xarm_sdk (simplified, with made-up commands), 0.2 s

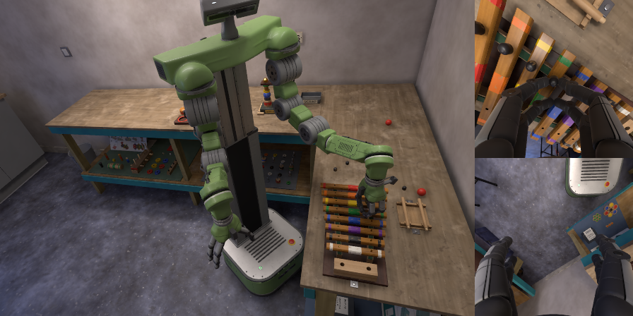R 387 -361 144, 0 0 -100, 0 100 0, 126, tips 18 -74 147, 18 74 147, -18 74 147, -18 -74 147. L 568 124 80, 0 0 -100, 92 -39 0, 11, tips 18 13 147, 18 -14 147, -18 -7 144, -18 8 144. Base. Camera 906 -571 955, -68 39 -62, 60 79 -15
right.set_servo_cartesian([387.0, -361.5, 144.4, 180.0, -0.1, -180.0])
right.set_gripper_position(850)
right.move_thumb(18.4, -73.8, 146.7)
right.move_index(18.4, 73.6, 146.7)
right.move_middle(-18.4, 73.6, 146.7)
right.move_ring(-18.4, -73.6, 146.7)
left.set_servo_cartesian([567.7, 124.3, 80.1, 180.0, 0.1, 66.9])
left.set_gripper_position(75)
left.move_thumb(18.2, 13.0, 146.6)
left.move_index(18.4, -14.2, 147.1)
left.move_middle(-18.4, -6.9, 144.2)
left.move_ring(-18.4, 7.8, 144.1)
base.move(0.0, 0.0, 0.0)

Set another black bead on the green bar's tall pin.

right.set_servo_cartesian([387.1, -361.5, 144.4, 180.0, 0.0, -180.0])
left.set_servo_cartesian([567.9, 125.0, 77.6, 180.0, 0.1, 66.9])
left.set_gripper_position(0)
left.move_thumb(18.2, 12.5, 146.1)
left.move_index(18.4, -13.7, 146.6)
left.move_middle(-18.4, -6.3, 143.7)
left.move_ring(-18.4, 7.3, 143.5)
